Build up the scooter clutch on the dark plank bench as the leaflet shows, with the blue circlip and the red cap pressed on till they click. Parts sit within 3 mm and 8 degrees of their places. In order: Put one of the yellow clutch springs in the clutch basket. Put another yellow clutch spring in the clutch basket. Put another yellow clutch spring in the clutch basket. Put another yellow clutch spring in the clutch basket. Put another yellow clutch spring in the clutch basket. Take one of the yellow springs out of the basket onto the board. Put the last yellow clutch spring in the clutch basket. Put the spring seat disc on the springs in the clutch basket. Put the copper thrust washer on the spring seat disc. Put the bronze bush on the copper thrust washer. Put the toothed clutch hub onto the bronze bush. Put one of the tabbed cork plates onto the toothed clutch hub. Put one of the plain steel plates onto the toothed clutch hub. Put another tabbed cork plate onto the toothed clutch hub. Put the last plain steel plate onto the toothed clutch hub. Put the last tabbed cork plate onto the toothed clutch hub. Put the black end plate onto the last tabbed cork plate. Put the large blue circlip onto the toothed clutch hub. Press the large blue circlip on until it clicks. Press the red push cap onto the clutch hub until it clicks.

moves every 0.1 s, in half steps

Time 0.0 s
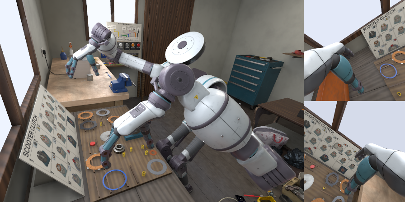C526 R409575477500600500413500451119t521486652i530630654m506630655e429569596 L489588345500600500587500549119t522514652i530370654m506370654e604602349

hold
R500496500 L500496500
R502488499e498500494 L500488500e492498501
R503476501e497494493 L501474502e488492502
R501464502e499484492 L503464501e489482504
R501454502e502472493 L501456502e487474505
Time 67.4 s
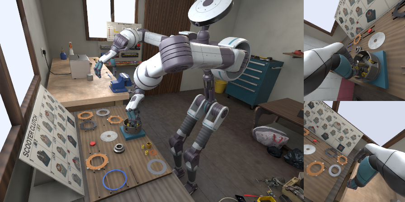C526 R428590531500600500415500447086t522505653i530611655m506612654e481530657 L488638457531591473549509586000t522455653i524427655m509444579e524527408

L502522499
hold
L500504500
hold
hold
hold
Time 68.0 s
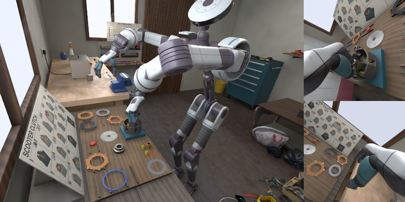C526 R428590531500600500415500447086t522505653i530611655m506612654e481530657 L488640457531591473550509586000t522455653i524427655m509444579e524529408

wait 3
L502504499
L502506499
L502506499
L500506500
L500506500
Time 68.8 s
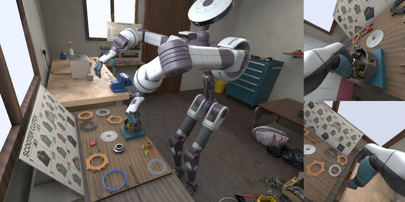C526 R427590531500600500415500447086t522505653i530611655m506612654e481530657 L489641456531591473550509586000t522455653i524427655m509444579e524530408

L500506500
L500504500
L500504500
hold
hold
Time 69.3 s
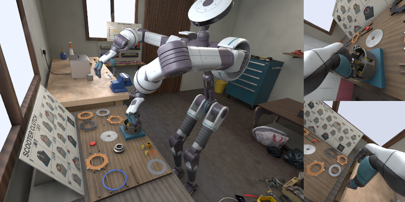C526 R427590531500600500415500447086t522505653i530611655m506612654e481530657 L488643456531591473549509586000t522455653i524427655m509444579e523531408

hold
L502500499
L501500497t502492497i501509497
Lt500497499i500503499
Lt500501500i500499500
hold
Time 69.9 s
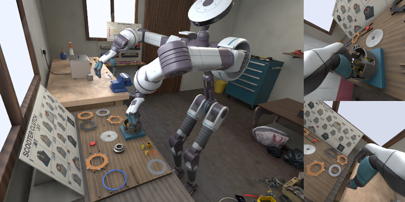C526 R427590531500600500415500447086t522505653i530611655m506612654e481530657 L489643456531591473549509586000t522456653i524426655m509444579e524531408

Lt500501500i500499500
Li500499500
Lt500503500i500497500
Lt500503500
hold
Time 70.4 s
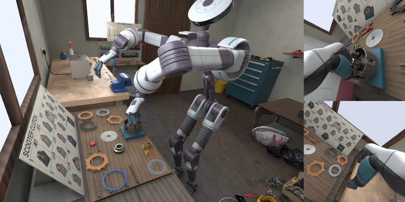C526 R427590531500600500415500447086t522505653i530611655m506612654e481530657 L489643456531591473549509586005t522458653i524422655m509444579e524531408

Lm500500501
hold
hold
L500478500i500501500e504480499
L502454499e509462495
L504434492500504500500t500501500e520446484
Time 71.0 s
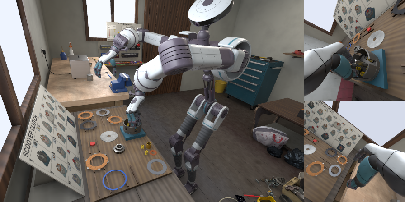C526 R427590531500600500415500447086t522505653i530611655m506612654e481530657 L489638456531591473550509586006t522459653i524422655m509444580e524527407

L508436482500510500500t500502500i499500500m500501506e529446474
L512452474500522500500t500504500i499497499m500500507e534448470
L515478471501532497500i499498499m500501504e537458467
L518496468499538498500m500502505e537468467
L516502464500540500500m500502505e540468466
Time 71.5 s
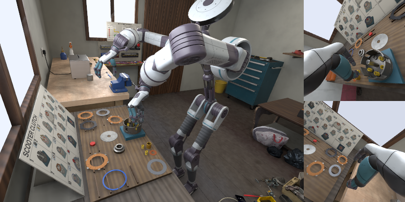C526 R427590531500600500415500447086t522505653i530611655m506612654e481530657 L491629450525591467567509574010t522463653i523421655m509446586e533515401

L520508463500540500500m500500506
L519504461502540499500m500500503
L519504461502540499500m500499502e570502437
L521506460502540499500e589534419
L523510459502540499500e607554409
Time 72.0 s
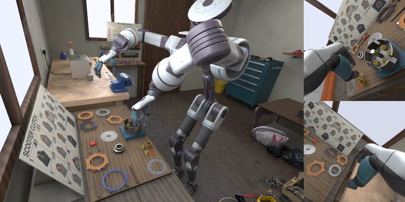C526 R427590531500600500415500447086t522505653i530611655m506612654e481530657 L495630441514591461587508549010t522463653i523420655m509446592e548514387

L521508458501540502500e618556411
L521510460501540502500e625560419
L519508461503540501500e636554425
L519506459503540501500e646556434
L521508458503540501500e652558445
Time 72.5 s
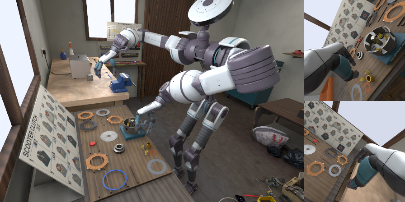C526 R427590531500600500415500447086t522505653i530611655m506612654e481530657 L499632430498591459599508513010t522463653i523420655m509446593e579527368

L522508457503540501500e655554457
L521508458503540501500e651548469
L519508459503538501500e638540480
L516506462501534502500e618534490
L511506472503526501500e586522496
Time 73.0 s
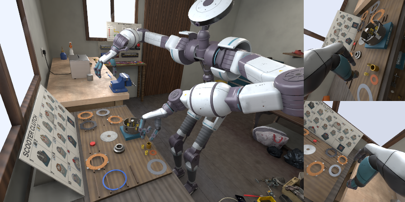C526 R428590531500600500415500447086t522505653i530611655m506612654e481530657 L503633420485591461598508482010t522463653i523420655m509446593e613538360

L506502481503516501500e555512499
L503504490502508499500e526510501
Le511504500
hold
hold
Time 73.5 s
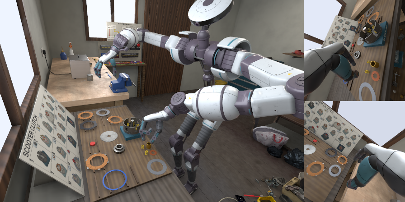C526 R427590531500600500415500447086t522505653i530611655m506612654e481530657 L504634417481591464596508472010t522463653i523420655m509446593e621539360

hold
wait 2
L499522496
L498546494
L500568494e484536502
L498572494e481534501
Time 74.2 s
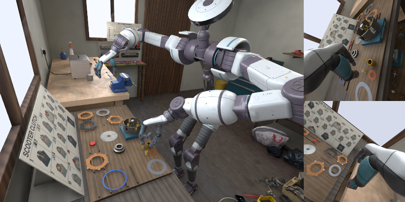C526 R428590531500600500415500447086t522505653i530611655m506612654e481530657 L504641416482591464596508472010t522463653i523420655m509446593e619544360

L499564496
L500544500
L501520502
L500506500
hold
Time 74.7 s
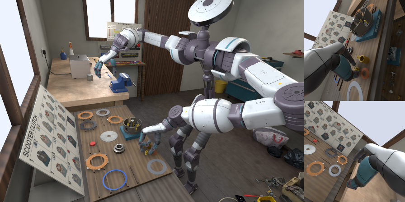C526 R428590531500600500415500447086t522505653i530611655m506612654e481530657 L504651416481591464596508472010t522463653i523420655m509446593e616549361

hold
hold
L500502500
L502506499
L500510500
L500512500
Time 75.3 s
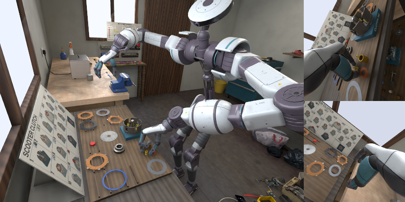C526 R428590531500600500415500447086t522505653i530611655m506612654e481530657 L504652416481591464596508472010t521464653i523420655m509446593e616550361

L500500500
hold
hold
hold
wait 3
L500498500
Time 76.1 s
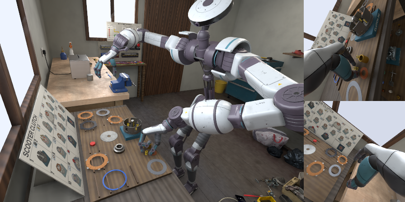C526 R427590531500600500415500447086t522505653i530611655m506612654e481530657 L504652416481591464596508472010t521463653i523420655m509446593e616550361

L500494500t500499500
Lt500496500i501504500
hold
Lt500496500
Lt500496500i500504500
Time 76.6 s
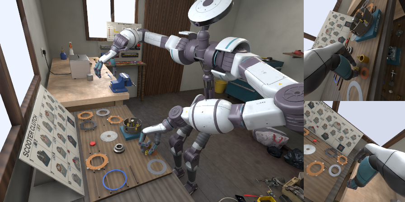C526 R427590531500600500415500447086t522505653i530611655m506612654e481530657 L504651416481591464596508472004t522460653i524424655m509446593e617549361

Lt500498500i500502500
Lt499500500i499500500
Lt500498499i500501499
Lt500495499i501505499m500500497
Lt501493498i501506498m500501496
